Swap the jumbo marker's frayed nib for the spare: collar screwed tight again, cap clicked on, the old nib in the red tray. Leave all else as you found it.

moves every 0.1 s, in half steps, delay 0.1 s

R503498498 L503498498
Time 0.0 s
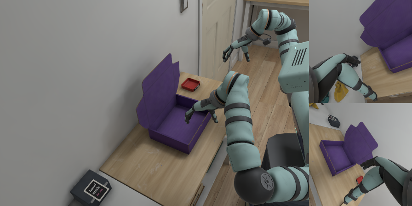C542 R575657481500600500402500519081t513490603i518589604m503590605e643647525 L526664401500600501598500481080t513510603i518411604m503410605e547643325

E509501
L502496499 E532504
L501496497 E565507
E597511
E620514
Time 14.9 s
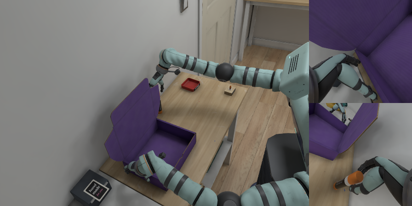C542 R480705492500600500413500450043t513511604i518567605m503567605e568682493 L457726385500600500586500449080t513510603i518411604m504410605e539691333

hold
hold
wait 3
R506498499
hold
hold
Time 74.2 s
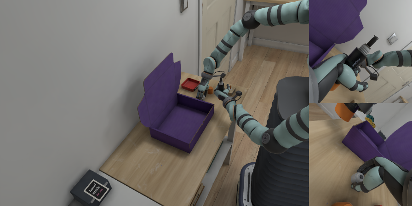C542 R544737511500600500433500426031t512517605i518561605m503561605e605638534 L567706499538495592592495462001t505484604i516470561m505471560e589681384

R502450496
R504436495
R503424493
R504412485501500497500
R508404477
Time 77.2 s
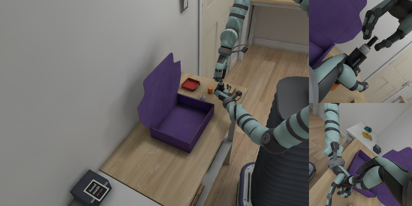C542 R562686487507600499433503426016t513525605i518554605m503553606e606584535 L567706499538495592592495462001t505484604i516470561m505471560e589681384

Rt500505500i500495500m500494500
Rt500505500i500495500m500494500
Rt500506500i500495500m500494500
Rt500501499i500494500m501499499
Rt500504498i499498499m501497498
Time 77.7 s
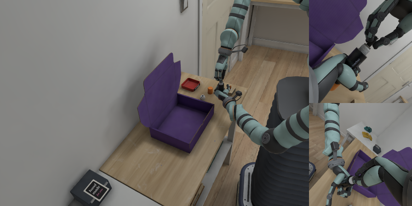C542 R562686487507600499433503426003t513530605i518547606m503545606e606584535 L567706499538495592592495462001t505484604i516470561m505471560e589681384

Rt500509497i499496498m501496498
Rt501513496i499495497m500495498
Rt500510497i500496498m500496498
Ri500495498
R501494497
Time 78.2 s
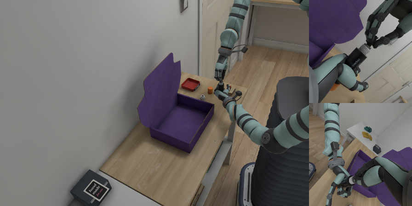C542 R562686487507600499433503426001t513532605i518547605m503544606e606584535 L567706499538495592592495462001t505484604i516470561m505471560e589681384

R501478497
R497464502
R486468522501506502500
R472480544501512502500
R460502565501518502500
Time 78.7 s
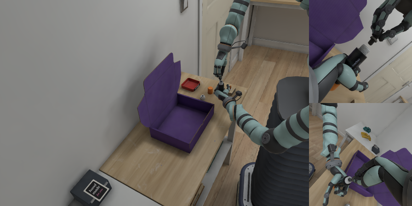C542 R559681490506600499430503428001t513532605i518547605m503544606e609579535 L567706499538495592592495462001t505484604i516470561m505471560e589681384

R454526578502524503500
R454540581502528503500t500510497i499494498
R454546578504530502500t500511496i499493497m501495498
R456550574504532502500
R460554569502534503500
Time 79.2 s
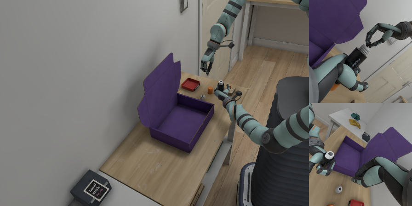C542 R547689510505600499416503445001t513532605i518546605m503544606e608588539 L567706499538496592592495462001t505484604i516470561m505471560e589681384

R463556567502536503500
R466558563505536504500
R467560562505536504500
R468562559503536505500
R468564559502536503500
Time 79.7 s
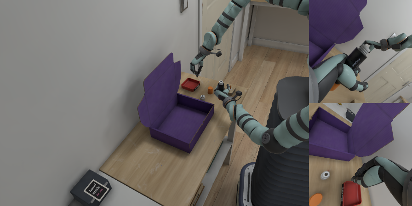C542 R536706529503600500403503476001t513532604i518546605m504545606e604605540 L567706499538496592592495462001t505484604i516470561m505471560e589681384

R469562558502534503500
R475548544503528505500
R483534529502520503500
R492516513
hold
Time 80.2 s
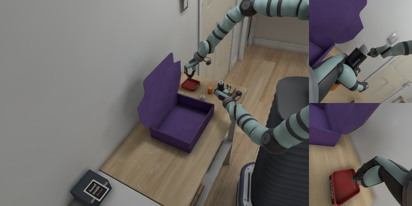C542 R529721543501600500400501503001t513532604i518546605m504545606e600623535 L567706499538496592592495462001t505484604i516470561m505471560e589681384

Rt500508498i499495499m500496498
R501496497501500502500
Ri499495498
hold
R503500498
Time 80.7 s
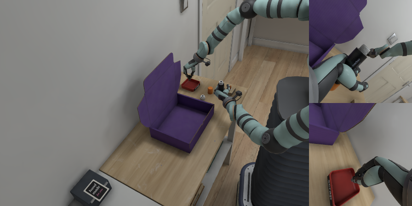C542 R528721544500600500400500504001t513532605i518547605m504545606e600624535 L567706499538495592592495462001t505484604i516470561m505471560e589681384

R503512498
R502526499
R501532497
R501534497
R503528498
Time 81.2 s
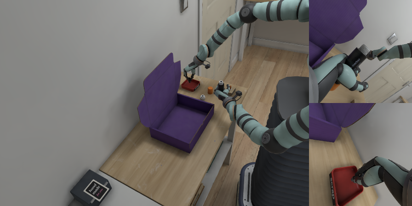C542 R528727544500600500400500504001t513532605i518547605m504545606e600630533 L567706499538496592592495462001t505484604i516470561m505471560e589681384

R503520498
hold
R502498496
Rt500509497i500494498m500496498
Rt500510497
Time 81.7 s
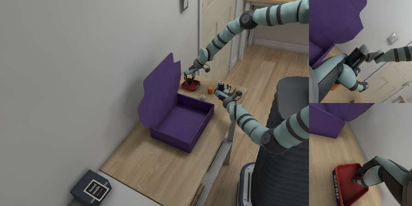C542 R528732544500600500400500504001t513532605i518547605m504544606e601636531 L567706499538495592592495462001t505484604i516470561m505471560e589681384

Rt500508497i500495498
Rt500503499i499499499m500499499
Rt500499500i499501500m500501500
Rt500499500i499502500m500502500
Rt500498500i500502500m500502500
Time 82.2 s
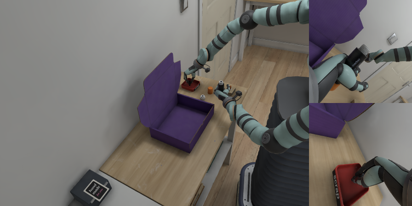C542 R528732544500600500400500504002t514531605i518548605m503545606e601636531 L567706499538495592592495462001t505484604i516470561m505471560e589681384

Rt500497500i500502500m500503500
Rt500494500i500506500m500508500
Rt500491500i500510500m501512500
Rt499493500i500507500m500509500
hold
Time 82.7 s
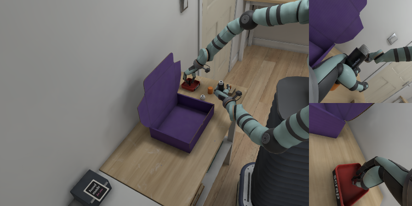C542 R528732544500600500400500504016t513525605i518554605m503553605e601636531 L567706499538495592592495462001t505484604i516470561m505471560e589681384

Rm500501500
hold
hold
R501474497
R502448496
R511436495500498500500
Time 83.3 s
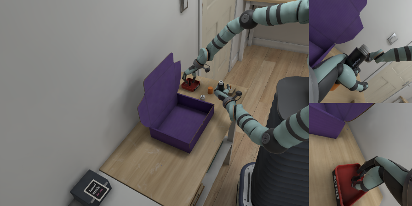C542 R528730544500600500400500504024t513521605i518558605m504558606e601634532 L567706499538495592592495462001t505484604i516470561m505471560e589681384

R525436490500496500500
R552446481502490499500
R579460470501484497500
R591470466499480498500
R594478464497480499500e560468544
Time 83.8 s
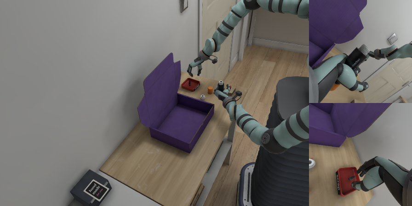C542 R539716540500600501400500497024t513521605i518558605m504558606e608615543 L567706499538495592592495462001t505484604i516470561m505471560e589681384

R594486464499480498500e557478536
R594492464499478498500e564494536
R596502463499478498500e563504532
R594510464500478500500e556510525
R593518465499478498500e556518522
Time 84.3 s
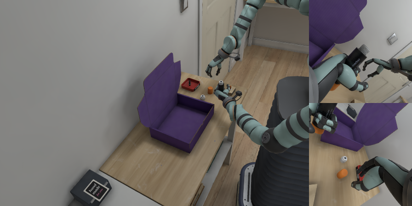C542 R567714529499600501403500475024t513521605i518558605m504558606e629611556 L567706499538495592592495462001t505484604i516470561m505471560e589681384

R587522467499480498500e554524518
R567520473500486500500e537520511
R545516481499490498500
R522506490499494498500
R507500495
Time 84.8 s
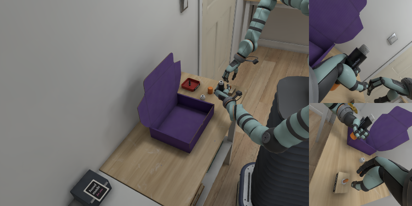C542 R584719523500600501407500462024t513521605i518558605m504558606e638615559 L567706499538495592592495462001t505484604i516470561m505471560e589681384

hold
hold
R503520493
R502544489
R500546493
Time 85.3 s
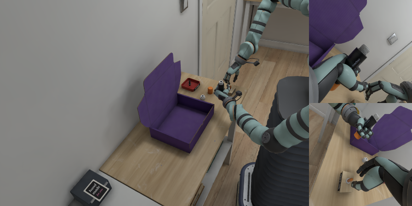C542 R585723522500600500408500462024t513521605i518558605m504558606e638618559 L567706499538495592592495462001t505484604i516470561m505471560e589681384

R501538497
R501520497
R502504496
hold
hold
